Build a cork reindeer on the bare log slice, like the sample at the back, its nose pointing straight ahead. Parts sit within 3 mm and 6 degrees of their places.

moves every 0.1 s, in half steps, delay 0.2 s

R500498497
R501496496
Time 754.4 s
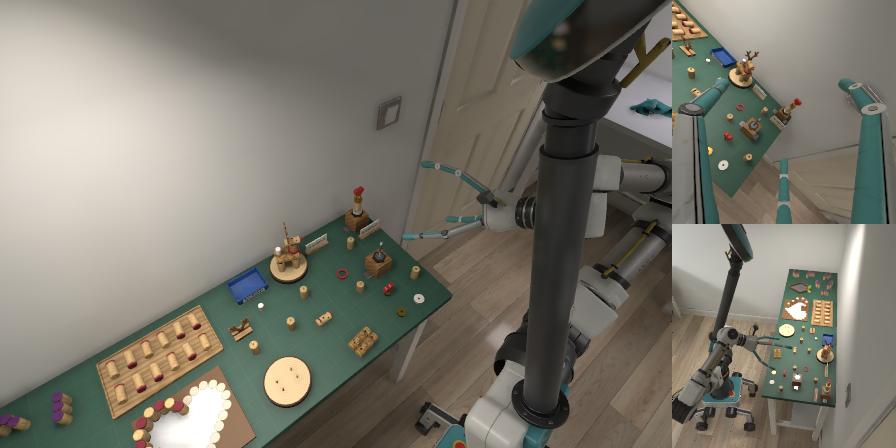C549 R553646390435552556559488580175t500404700i583548700m417548700e681627379

R501490496e506500500
R501480493e510488493
R501470493501500501500e514476486
R503464492e516466484
R503458494e516458482
R501450496e516450482
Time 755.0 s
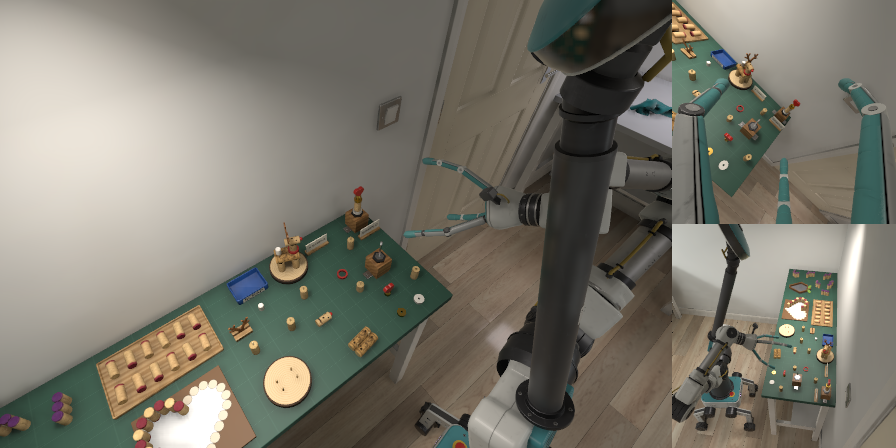C549 R553642390435551556559488580175t500404700i583548700m417548700e683622376

R501442496e516444479
R501436496e514440477
R501436496501500501500e514440477
R501440496e513440482
R499442496e511440483
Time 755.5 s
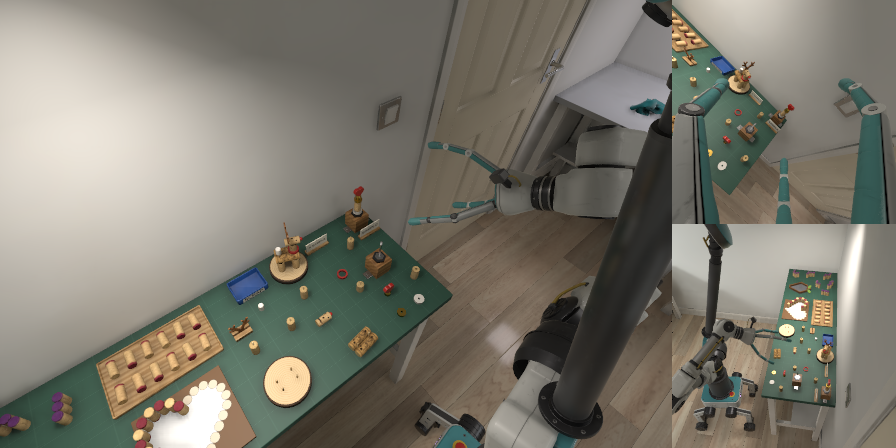C549 R554628389435551556559488580175t500404700i583548700m417548700e686609370

R500444497e510440484
R500446497e510440484
R500442497e510440484
R500446497e510442487
R497444497e510442487
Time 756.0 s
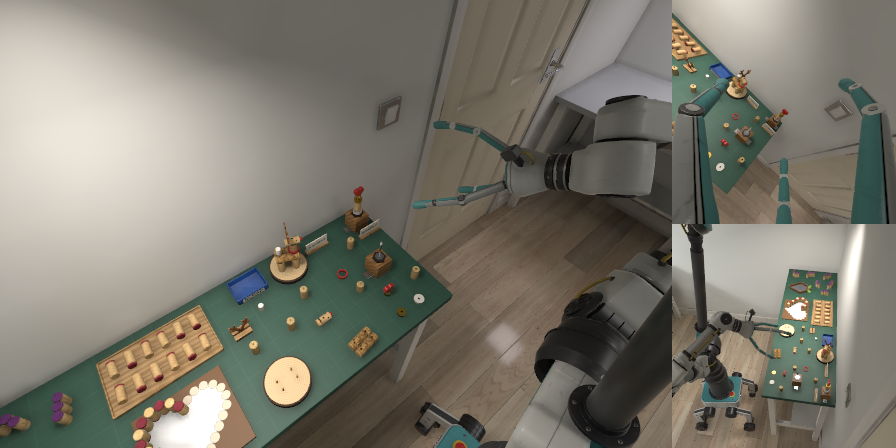C549 R554618389435550556559488580175t500404700i583548700m417548700e687594365

R497448497e508444489
R497446497e508444489
R500446497e508446492
R500444497e508444492
R500446497e508444492
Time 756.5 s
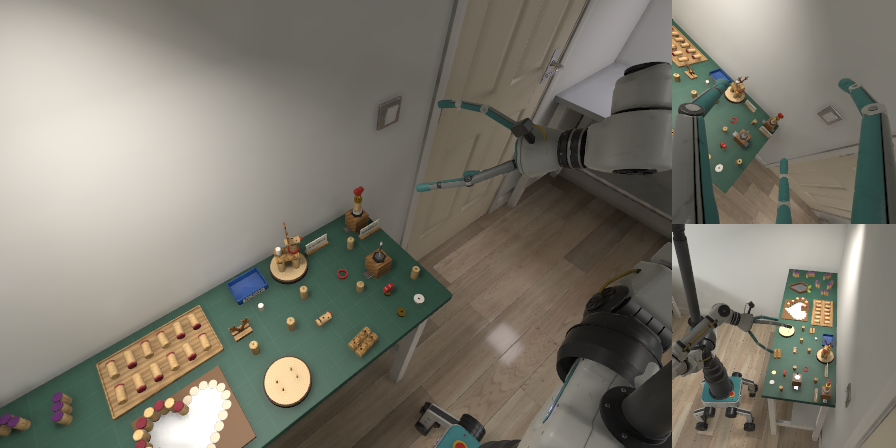C549 R554606389434550556559488580175t500404700i583548700m417548700e688580361

R497444497e506444492
R499446499e507446493
R499448499e506446494
R499446499e507446496
R499446496500500500500e507446496
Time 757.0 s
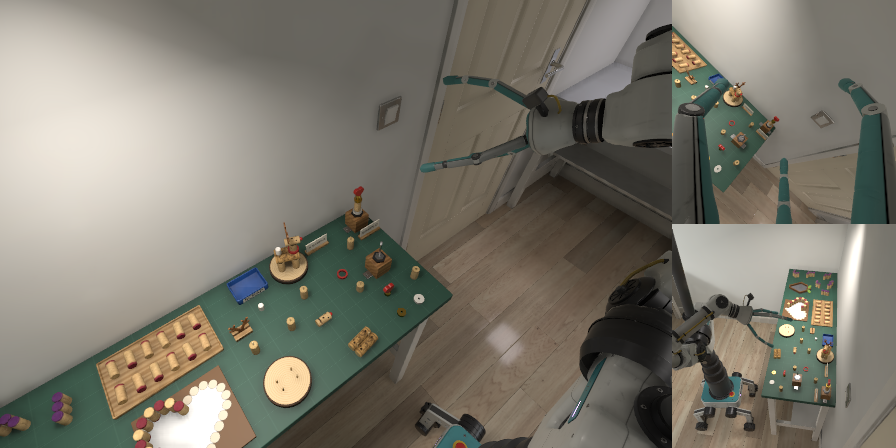C549 R554595390435551556559488580175t500404700i583548700m417548700e688566358

R499446496e506448497
R499446496e506448497
R499446499e506448497
R499446499e506448497
R499444499e506448497
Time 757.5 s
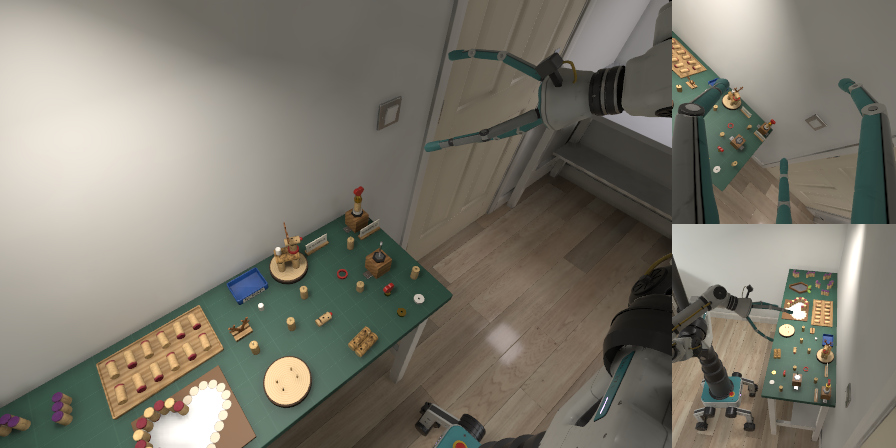C549 R553584390435551556559488580175t500404700i583548700m417548700e689553356

R499444496499500499500e507448499
R499444496e506450500
R499448496e506452500
R499450499e507454501
R499450499e507454501
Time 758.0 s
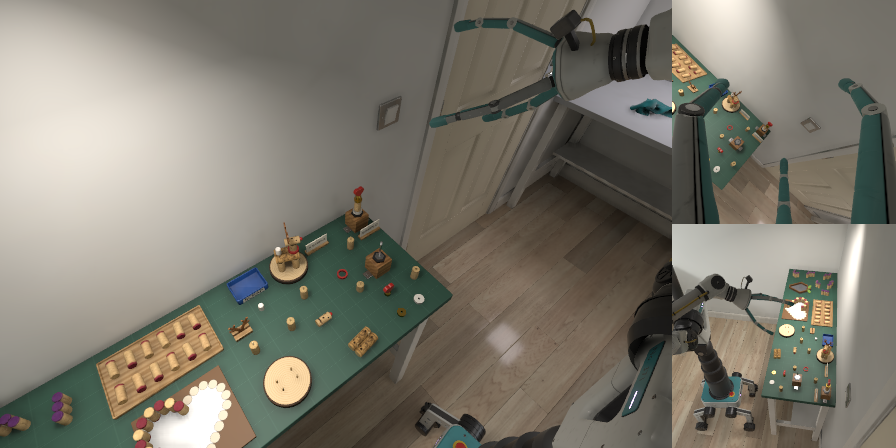C549 R553571390435552556559488580175t500404700i583548700m417548700e688540354

R500446497e507454501
R499448496e507454501
R499448496e507454501
R499448496e507454501
R500448497e507454501
